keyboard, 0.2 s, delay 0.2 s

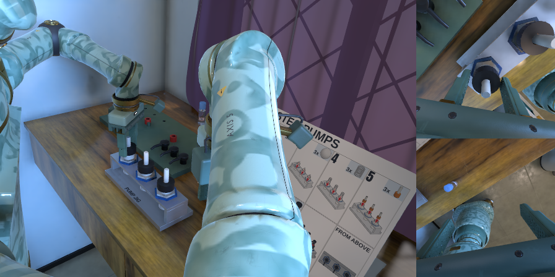R 46 331 359, 0 100 0, 39 0 -92, 110. L -177 511 813, 0 100 0, -27 0 -96, 50. Base. Camera 614, 4 50 87, 100 -8 0

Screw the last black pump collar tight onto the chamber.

L> q24
